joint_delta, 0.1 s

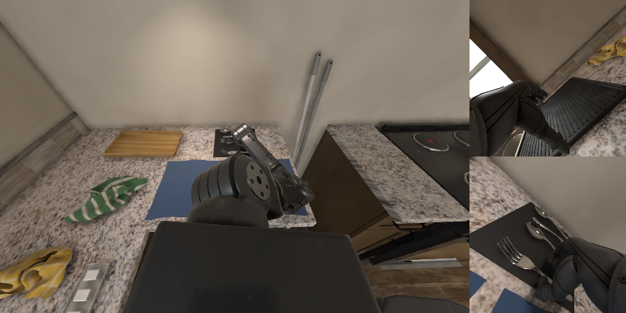R joints -41 21 69 105 23 -72 39, 79 -680 949, -1 0 -100, 3 -100 0, 16, tips 13 18 91, 14 58 92, 5 37 62, -8 34 55, -18 33 50. L joints -23 41 -10 142 -14 -52 50, 418 230 1023, 53 -1 -85, -85 0 -53, 81, tips 13 10 103, 18 -89 104, 3 -90 105, -11 -90 102, -24 -88 86. Torso joints 841. Base. Head -86 46. Camera 56 -81 1513, 5 -69 -72, -100 -7 0

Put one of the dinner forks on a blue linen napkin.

R500499500498500503499496t501504500i500497500m500500500r500500500l500500500 B500500500
